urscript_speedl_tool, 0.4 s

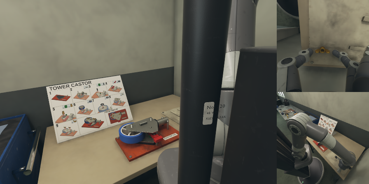R 444 403 753, -1 100 2, -51 -3 86, 59, tips 0 -42 176, 30 125 157, 0 40 178, -30 123 159. Base. Camera 435, -2 31 95, 100 6 0

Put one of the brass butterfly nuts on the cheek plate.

speedl(in_tool([-0.001, -0.003, 0.015, 0.00, 0.00, 0.00]), a=5)
rq_move(156)
set_thumb([0.000, 0.000, 0.000])
set_index([0.000, 0.000, 0.000])
set_middle([0.000, 0.000, 0.000])
set_ring([0.000, 0.000, 0.000])
set_base([0.000, 0.000, 0.000])
